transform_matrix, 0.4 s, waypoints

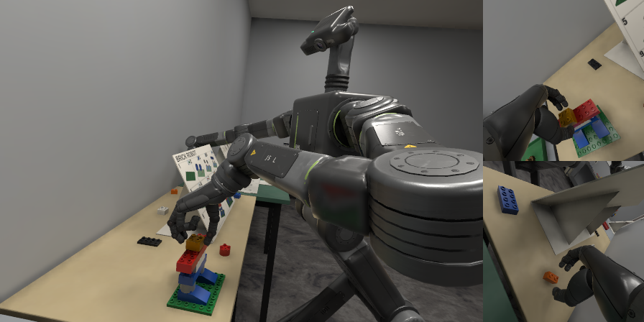R 421 -540 46, 16 4 -99, -24 97 0, 42, tips 15 18 124, 24 75 125, 6 75 125, -10 41 66, -21 39 60. L 372 184 128, 0 1 -100, -96 28 0, 40, tips 15 -19 125, 24 -74 125, 6 -75 126, -10 -39 65, -22 -39 59. Base. Camera 362 688 390, -15 -98 -16, -99 13 10
right matrix: -0.958 -0.240 0.158 0.421 -0.236 0.971 0.042 -0.540 -0.163 0.003 -0.987 0.046; gripper: 0.042; thumb: 0.015 0.018 0.124; index: 0.024 0.075 0.125; middle: 0.006 0.075 0.125; ring: -0.010 0.041 0.066; little: -0.021 0.039 0.060
left matrix: -0.279 -0.960 -0.001 0.372 -0.960 0.279 0.006 0.184 -0.006 0.002 -1.000 0.128; gripper: 0.040; thumb: 0.015 -0.019 0.125; index: 0.024 -0.074 0.125; middle: 0.006 -0.075 0.126; ring: -0.010 -0.039 0.065; little: -0.022 -0.039 0.059
base: 0.000 0.000 0.000

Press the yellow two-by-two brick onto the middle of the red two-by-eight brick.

right matrix: -0.958 -0.240 0.157 0.421 -0.236 0.971 0.041 -0.540 -0.163 0.002 -0.987 0.045; little: -0.021 0.039 0.059
left matrix: -0.278 -0.961 0.000 0.372 -0.961 0.278 0.005 0.184 -0.005 0.001 -1.000 0.128; gripper: 0.030; thumb: 0.015 -0.025 0.125; index: 0.024 -0.070 0.125; middle: 0.006 -0.069 0.126; ring: -0.010 -0.040 0.065; little: -0.021 -0.039 0.059
